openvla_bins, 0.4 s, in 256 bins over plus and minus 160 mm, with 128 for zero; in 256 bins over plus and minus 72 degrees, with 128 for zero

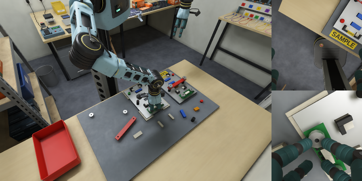R 104 95 773, 9 65 75, -13 -74 66, 11, tips 18 -14 131, 19 14 131, -19 14 131, -19 -14 131. L 286 -391 883, 1 66 75, -42 68 -60, 112, tips 19 66 131, 19 -66 131, -19 -66 131, -19 66 131. Base. Camera 716, -1 -66 -75

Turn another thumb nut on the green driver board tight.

122 136 121 128 187 195 29 129 127 128 128 128 128 128 128 128 128 128 128 128 128 128 128 128 128 255 128 128 128 128 128 128 128 128 128 128 128 128 128 128 128
